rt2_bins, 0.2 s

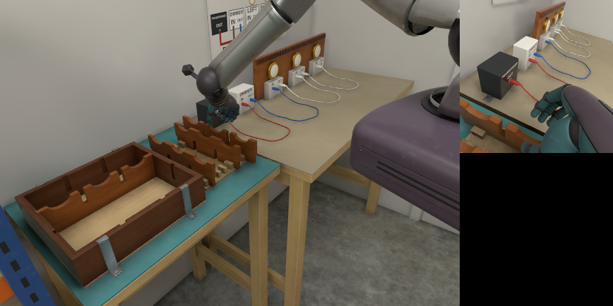R 719 104 112, 41 13 -90, 38 -92 4, 38, tips 15 20 125, 21 73 125, 4 73 126, -13 73 122, -27 76 109. Camera -140 521 549, 76 -41 -51, -50 -86 -6

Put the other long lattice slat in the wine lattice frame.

0 128 128 115 130 128 128 181 128 128 128 128 128 129 128 128 128 128 127 127 128 128 128
